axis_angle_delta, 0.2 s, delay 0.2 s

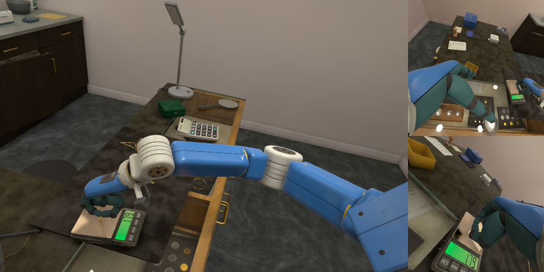R 653 -298 72, 7 3 -100, 99 10 7, 0, tips 17 39 106, 19 51 107, 6 44 66. L 559 0 278, -4 -76 -64, -86 -30 42, 96, tips 15 12 123, 21 -106 124, 4 -106 125. Camera 393 106 611, 10 -84 -53, -97 -20 13

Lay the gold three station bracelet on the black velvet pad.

right position: 2.7 -4.0 6.1; rotation: 0.22 -0.19 -0.96 16.7; thumb: 0.0 0.3 -0.1; index: 0.1 -0.3 -0.1; middle: 0.0 0.1 -0.2
left position: 0.0 0.0 0.0
